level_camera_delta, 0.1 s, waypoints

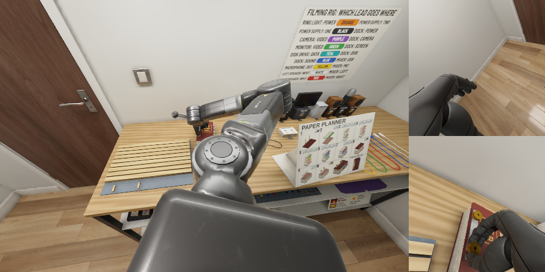R -29 532 587, 0 100 2, 24 -2 97, 17, tips 15 30 124, 24 61 125, 6 63 125, -10 43 56, -22 42 51. L -347 107 -353, 0 100 0, 97 0 -22, 96, tips 15 12 123, 21 -106 124, 4 -106 125, -13 -107 122, -28 -104 102. Base. Head -77 44. Camera 622, 1 69 72, 100 -1 0

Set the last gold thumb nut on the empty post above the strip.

R500503500500513500485t500508498i500497499m501494498r500500500l501499500 L500500500500500500500 B500500500 E501500
